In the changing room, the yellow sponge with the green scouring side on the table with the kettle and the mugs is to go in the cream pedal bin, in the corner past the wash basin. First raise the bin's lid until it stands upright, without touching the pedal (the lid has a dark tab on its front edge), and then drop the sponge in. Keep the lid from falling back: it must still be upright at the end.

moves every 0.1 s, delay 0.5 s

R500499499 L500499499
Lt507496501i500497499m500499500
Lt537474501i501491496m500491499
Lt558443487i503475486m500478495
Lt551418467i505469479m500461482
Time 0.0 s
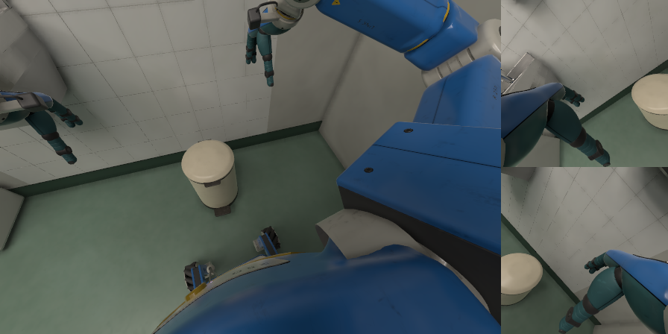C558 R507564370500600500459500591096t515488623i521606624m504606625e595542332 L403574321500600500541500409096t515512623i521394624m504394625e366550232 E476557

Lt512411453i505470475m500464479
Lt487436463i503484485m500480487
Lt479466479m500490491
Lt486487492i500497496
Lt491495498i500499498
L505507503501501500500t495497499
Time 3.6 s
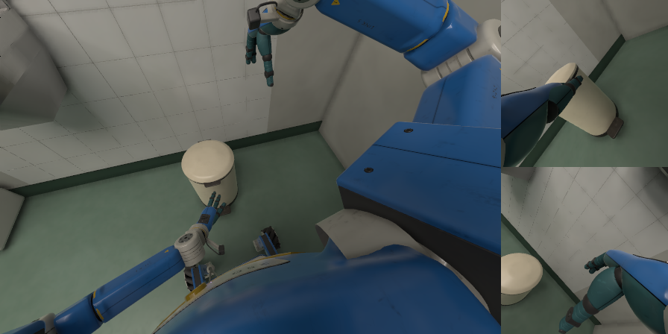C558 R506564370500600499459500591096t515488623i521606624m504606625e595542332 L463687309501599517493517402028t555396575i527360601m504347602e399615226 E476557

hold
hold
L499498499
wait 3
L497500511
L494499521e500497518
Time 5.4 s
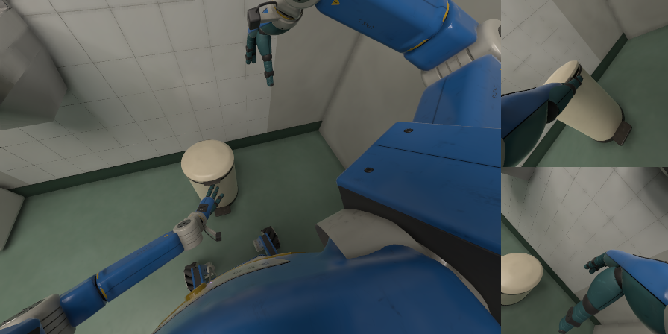C558 R506564370500600499459500591096t515488623i521606624m504606625e595542332 L460684319501599517492517402027t555396575i526359601m505348604e398613234 E476557

L491452530e489474530
L490455534m499498498
L489458538
L488462541
L487466544499500500500
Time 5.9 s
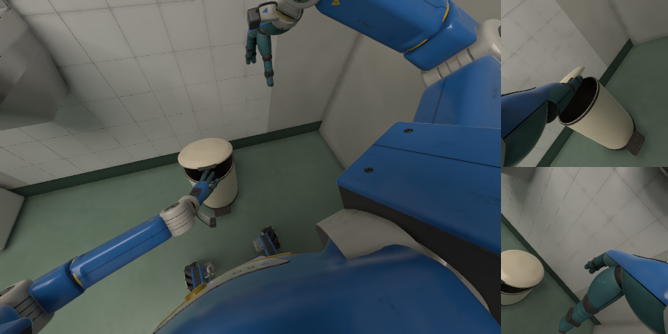C558 R506564370500600499459500591096t515488623i521606624m504606625e595542332 L458660325501599517493517402028t555396575i526359601m505348603e390604241 E476557

L486469545e502474531
L486475544e505476529
L487479542m499501501e507480526
L488484539499499500500m499502502
L489487537
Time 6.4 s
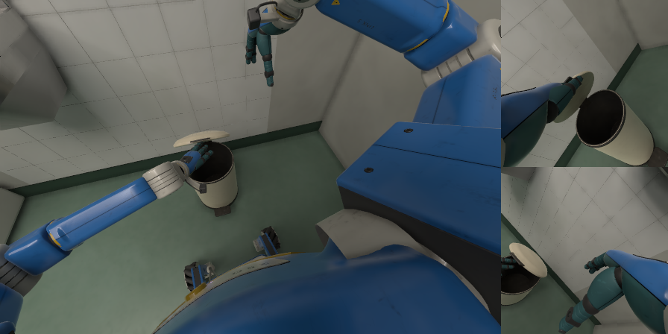C558 R506564370500600500459500591096t515488623i521606624m504606625e595542332 L453638342501599516493516402029t555396575i526359601m505345600e387592255 E476557

L491490532m498503503
L492493527
L492494524500500500500
L493495522m500501502
L494497519m501500500
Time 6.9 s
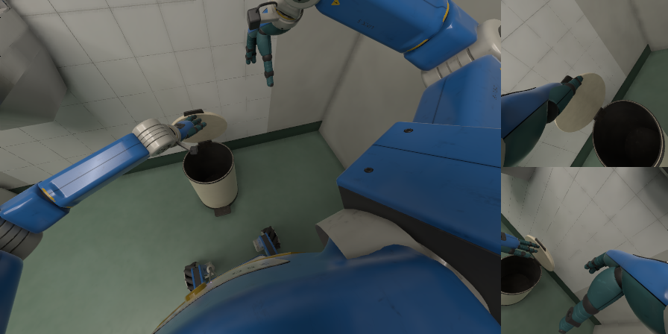C558 R506564370500600500459500591096t515488623i521606624m504606625e595542332 L447626364501599515492515401029t555396575i526359601m505345599e389581269 E476557

R500499499 L496498515m501499499
L497498508
hold
L500499499
hold
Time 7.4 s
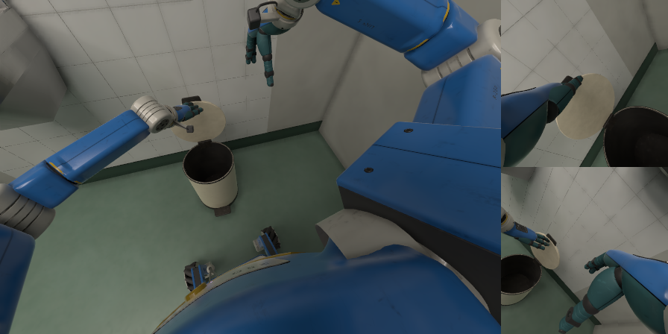C558 R506564370500600500459500591096t515488623i521606624m504606625e595542332 L443623378501599514493514401028t555396575i526359601m503348603e394577277 E476557

hold
hold
hold
hold
hold
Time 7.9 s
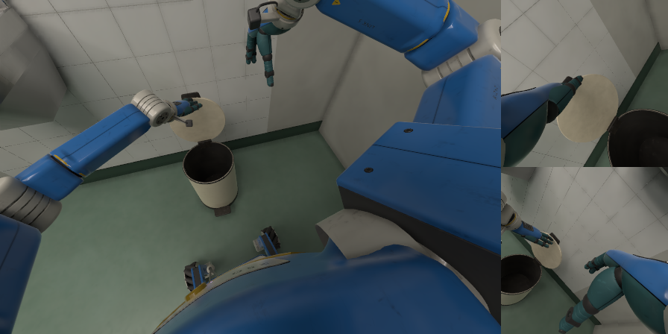C558 R507564370500600499459500591096t515488623i521606624m504606625e595542332 L442623382501599514493514401028t555396575i526359601m504347602e396576279 E476557

R497495497500499500500 L503499485
R495490494 L507498470e486502486
R493485492501498500500 L510499456
R492483491501497500500 L511500450499500499500
R490482490500496500500 L509504447
R489480489500496500500 L505507446498501499500
R488478488500497500500 L498513447497502498500
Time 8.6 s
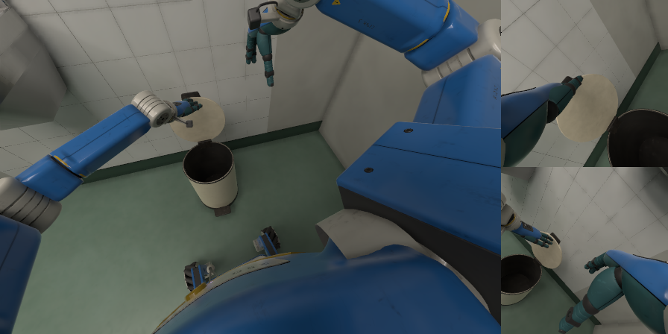C558 R506564370500600499459501591096t515488623i521606624m504606625e594541332 L442623380501599514493514401028t555396575i526359601m504347602e396577278 E476557

R489478488500497500500 L493517448497502497500e479504462
R488477488500496500500 L488521449496503497500
R488478488500496500500 L485522451496503497500
R489478488500496500500 L483524453496503497500
R489478488500496500500 L483524453496502496500
